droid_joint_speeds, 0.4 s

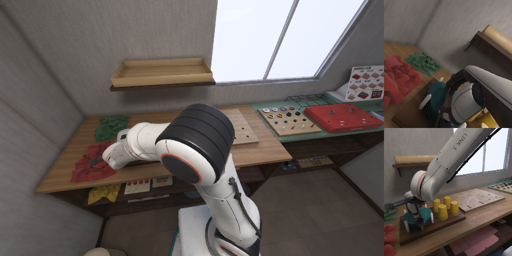R joints -55 18 116 99 -42 -48, 537 440 975, 33 6 -94, 93 15 34, 43, tips 23 36 177, 34 100 178, 9 100 178, -14 57 94, -31 56 84. Torso joints 521. Base. Head -8 45. Camera 21 148 1590, 70 -10 -70, -14 -99 0

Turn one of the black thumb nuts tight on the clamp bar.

[0.05, -0.01, 0.01, -0.06, 0.04, 0.00, 0.64, -0.003, -0.007, -0.001, 0.000, 0.000, 0.000, 0.000, 0.000, 0.000, 0.000, 0.000, 0.000, 0.000, 0.000, 0.000, 0.000, 0.000, 0.000, 0.000, 0.00, 0.00]
